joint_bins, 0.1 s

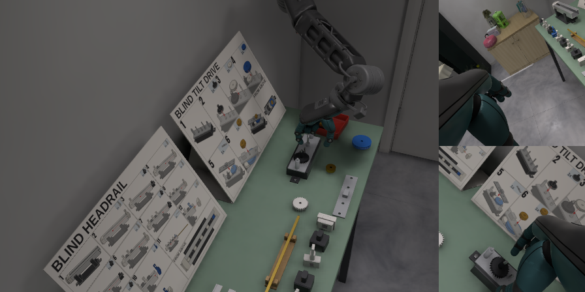R joints 55 56 -77 98 41 -102 131, 502 -394 927, 0 0 -100, 3 -100 0, 33, tips 15 13 124, 15 80 125, 7 44 74, -10 40 66. L joints 81 17 -84 113 46 -98 91, 457 -51 1116, 0 0 -100, -100 0 0, 96, tips 15 12 123, 21 -106 124, 4 -106 125, -13 -107 122. Torso joints 452. Camera 1472 -329 1796, -70 -24 -67, -25 96 -8

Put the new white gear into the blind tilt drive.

133 118 126 109 125 137 117 89 128 128 128 128 128 128 128 128 128 128 128 128 128 128 128 128 128 128 128 255 128 128 128 128 128 128 128 128 128 128 128 128 128
